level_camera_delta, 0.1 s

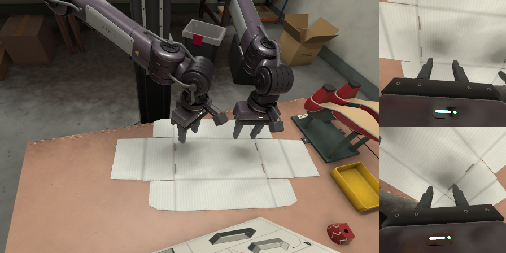R 48 483 367, 0 100 0, -66 0 -75, 45. L 222 482 378, 0 100 0, -100 0 -7, 45. Base. Camera 559, 8 77 63, 99 -11 0

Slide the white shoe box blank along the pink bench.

R513529490500500500500 L510515495500500500500 B500500500
